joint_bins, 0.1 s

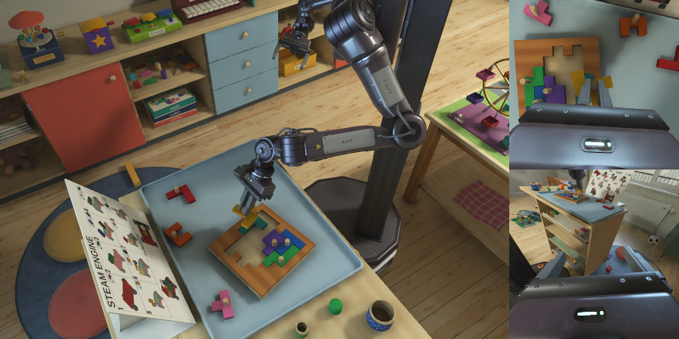R joints -1 51 -17 82 -75 36 158, 361 -206 127, 4 95 -30, 97 3 23, 110. L joints -44 15 44 119 -43 -58 -99, 253 533 107, 25 40 -88, 84 -54 0, 12. Torso joints 826. Base. Camera -67 1155 1036, 28 -61 -74, -93 -36 -5

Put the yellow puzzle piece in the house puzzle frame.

128 128 128 128 128 128 128 255 122 131 139 120 121 146 121 15 128 128 128 128
